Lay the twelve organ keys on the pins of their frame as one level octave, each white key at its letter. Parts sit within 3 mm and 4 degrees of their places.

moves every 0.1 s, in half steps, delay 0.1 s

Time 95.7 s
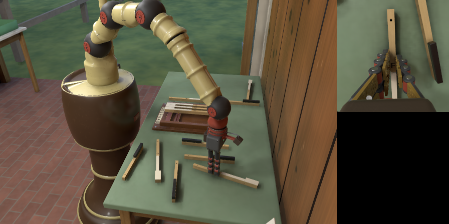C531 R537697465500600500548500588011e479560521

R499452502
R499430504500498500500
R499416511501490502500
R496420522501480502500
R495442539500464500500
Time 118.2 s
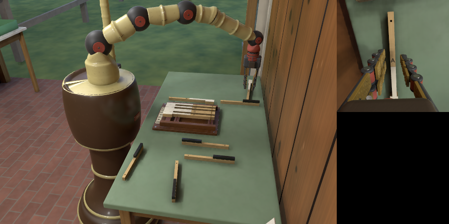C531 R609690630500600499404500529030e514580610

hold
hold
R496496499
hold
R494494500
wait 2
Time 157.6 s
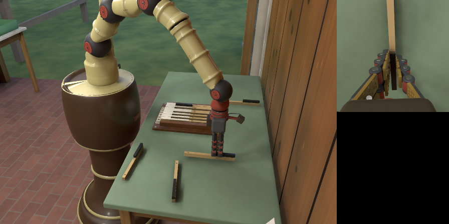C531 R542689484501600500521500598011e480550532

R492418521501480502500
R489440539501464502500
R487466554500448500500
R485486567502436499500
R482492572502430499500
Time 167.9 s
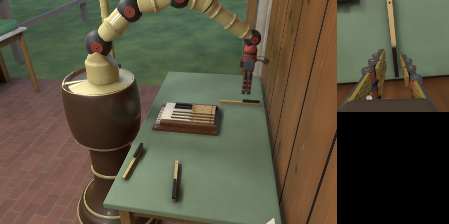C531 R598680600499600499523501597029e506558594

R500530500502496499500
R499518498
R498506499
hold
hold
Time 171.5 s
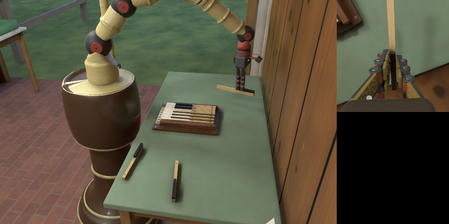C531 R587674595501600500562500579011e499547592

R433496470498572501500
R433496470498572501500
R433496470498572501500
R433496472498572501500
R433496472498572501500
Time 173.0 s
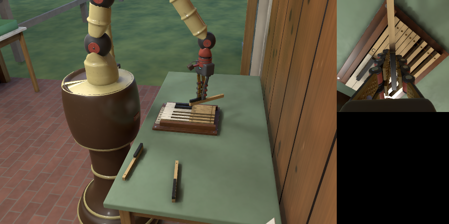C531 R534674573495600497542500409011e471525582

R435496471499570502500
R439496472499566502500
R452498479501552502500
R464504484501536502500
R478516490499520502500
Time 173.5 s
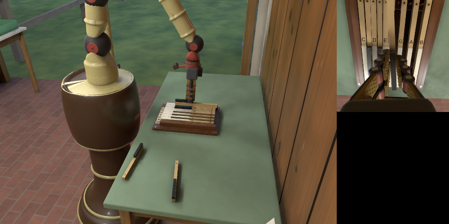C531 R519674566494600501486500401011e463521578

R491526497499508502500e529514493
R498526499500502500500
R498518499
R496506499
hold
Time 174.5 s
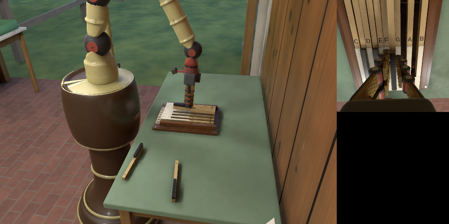C531 R517680565493600501479500402011e467523576

R498502499
R498502499
R498504499
R498506501
R498506501
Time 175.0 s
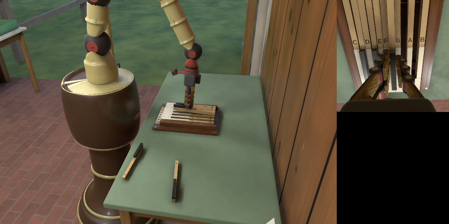C531 R517682565493600501479500402011e468524576

R498506501
R498506499
R496508499501500496500
R494510500500500494500
R494510500498500492500
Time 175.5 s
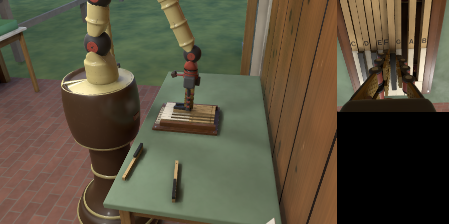C531 R517685566495600501479500402011e469526575

R496510499498500492500
R496512499498500494500
R496512499501500496500
hold
hold
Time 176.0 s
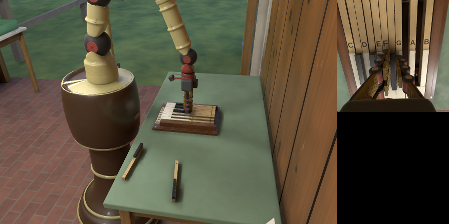C531 R516688566500600500479500402011e469527575

hold
hold
R498498499500500500510
R498498499500500500504
hold
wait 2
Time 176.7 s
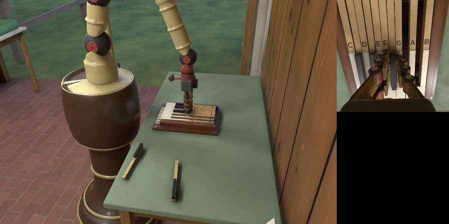C531 R516689566500600500479500402014e469527575

hold
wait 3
R498488499
R498478499499500498514
R495460497499502498500
R489450493500504500500
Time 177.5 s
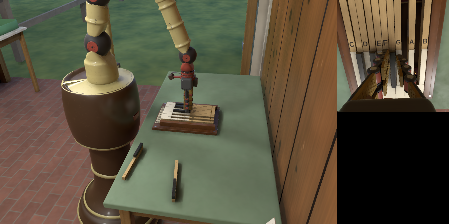C531 R516686566500600500479500402015e468526575

R480458477500514500500
R466476456500526500500
R448490432501542502500
R435494415501554502500
R424498406500560500500
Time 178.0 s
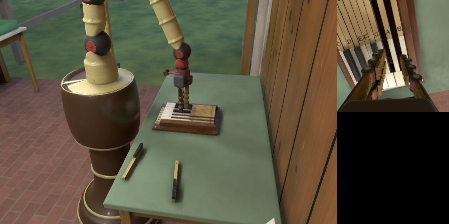C531 R508679555500600500456500410029e458520572

R421498403498562501500
R416498402499562502500
R418498401498562501500
R419498403498562501500
R419498403497564503500
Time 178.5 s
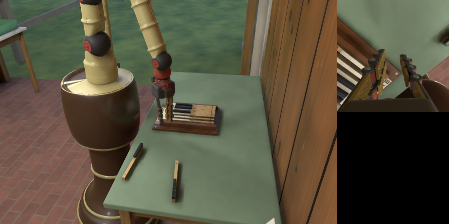C531 R486679529501600501414502449029e448518560

R420498401497564503500
R420498401499562502500
R421498405499560502500
R425498410497558503500
R438504427497548503500
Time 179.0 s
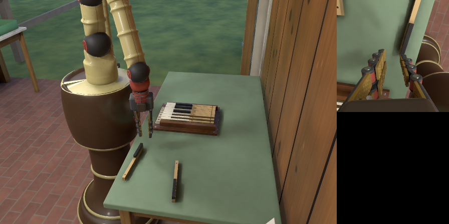C531 R465679503501600501400501504029e437519547

R455510447497536503500
R474524470497522503500
R488534487
R496530499498502501500
R499518502
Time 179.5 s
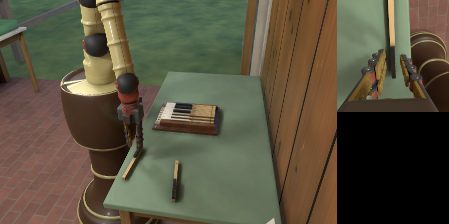C531 R457685492500600501404500527029e434524537

hold
hold
hold
hold
hold
R501498504
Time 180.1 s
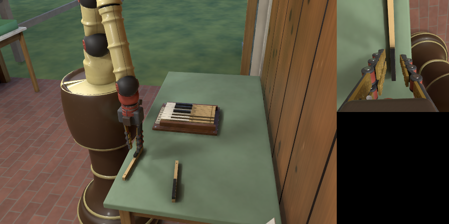C531 R457687492500600500404500528029e435525536

hold
hold
hold
R499510502
R499524502
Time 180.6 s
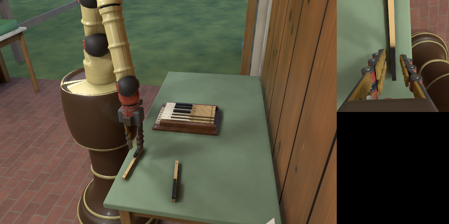C531 R457687493500600500404500528029e435525536

R498530501
R498526501500502500500
R497520505
R499510502
R499502502
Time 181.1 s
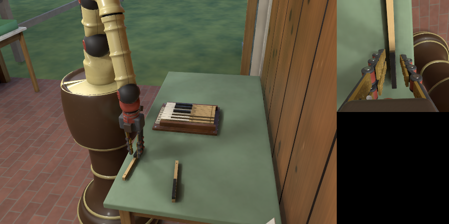C531 R457694492500600500404500529029e437530531

hold
R499498502500500500471
hold
hold
hold
hold
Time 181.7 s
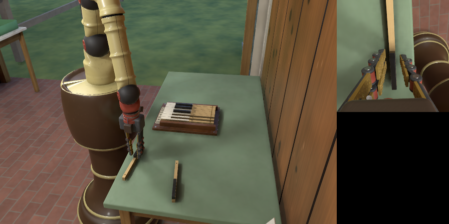C531 R457695492500600500404500529027e438531530

hold
hold
hold
hold
hold
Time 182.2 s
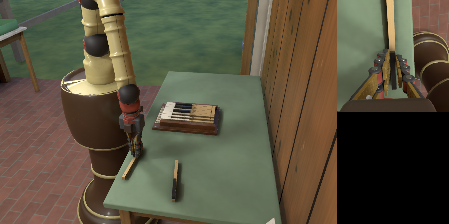C531 R457695492500600500404500529011e438531530

hold
hold
R499490502
R499478502
R499454502
R501432504500498500500
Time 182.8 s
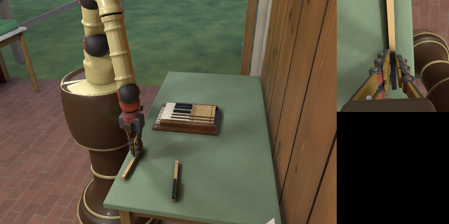C531 R457693492500600500404500529011e437529531

R508418514500490500500
R521420527501482502500
R542442550502468501500
R560466570504452501500
R574486586504440501500
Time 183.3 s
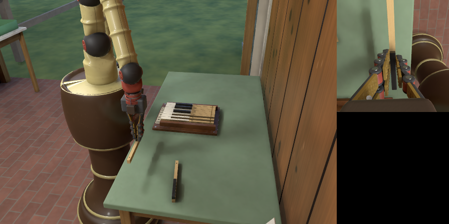C531 R462675498500600500401500515011e434518546

R579494595504434501500
R580498599504432499500
R580498599506432498500
R580498599506432500500
R580498599506432500500
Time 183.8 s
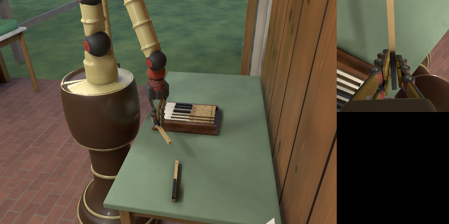C531 R483673522497600501410498457011e443516558

R582500599504432501500
R582500599504434501500
R579498595504434501500
R573498589504438501500
R557500571504450501500
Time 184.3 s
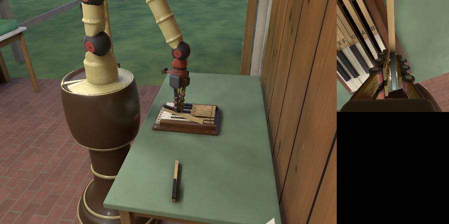C531 R505674548493600501452497412011e456518569

R540506551502464501500
R523518527502480499500
R507528510
R500526500501498498500
R496516499
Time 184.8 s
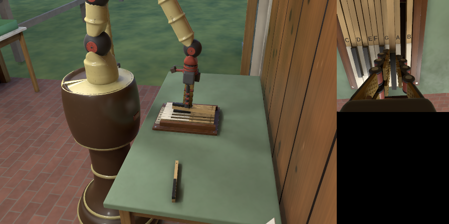C531 R516677559492600500479498402011e464522574

R496506501
hold
hold
hold
hold
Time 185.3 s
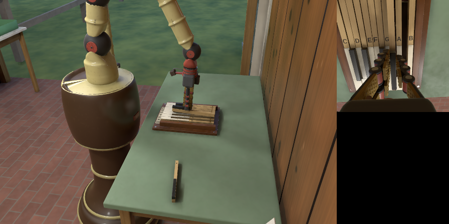C531 R515680560493600500479498402011e466523573

hold
R497496497
R496496495
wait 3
R498498499
R499500498
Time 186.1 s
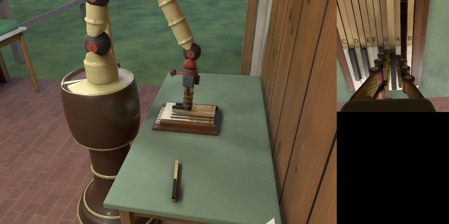C531 R515680559492600500479498402011e466523573

R499502498
R498502499
R496504499
R496504499
R498506499
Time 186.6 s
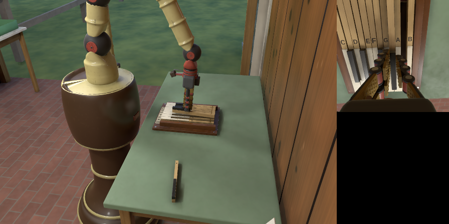C531 R515681559493600500479498402011e467524573

R498506499
R498508499
R498506499
R496508499501500498500
R494508500500500494500
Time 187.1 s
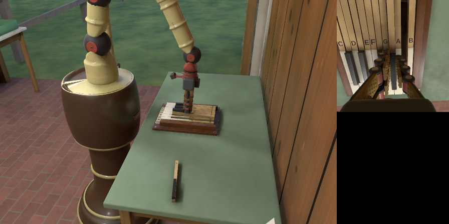C531 R516684559493600500479498402011e468525572

R494510500500500492500
R494510500498500494500
R496512499499500496500
R496512499499500498500
R496506499
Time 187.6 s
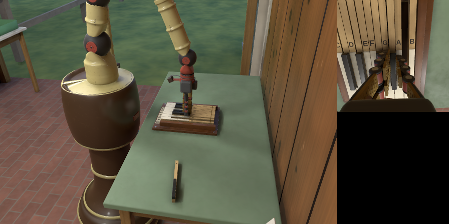C531 R515688559499600499479498402011e468526572

hold
hold
R496498499500500500510
R496498499500500500504
hold
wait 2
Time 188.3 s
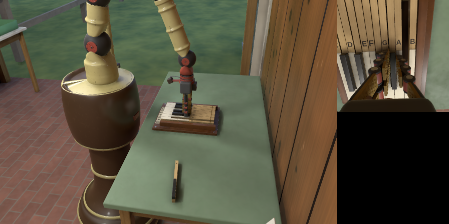C531 R514689559499600499479498402015e468527572

hold
hold
hold
hold
hold
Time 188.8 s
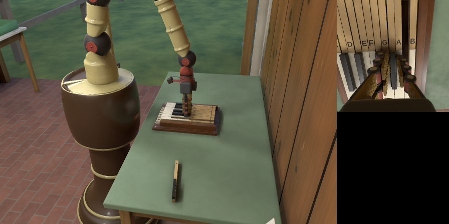C531 R514689559499600499479498402015e468527572

R500488500
R498476499500500500514
R497460497500498500500
R495450489502496499500
R492460467502486499500
R490478440500476500500
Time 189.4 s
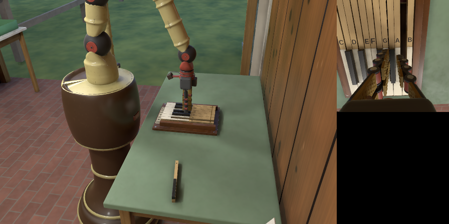C531 R514681558499600499480499402015e463522573

R488492410500462500500
R485496388500452500500
R480498377500448500500
R477498373498446501500
R477496373498444501500
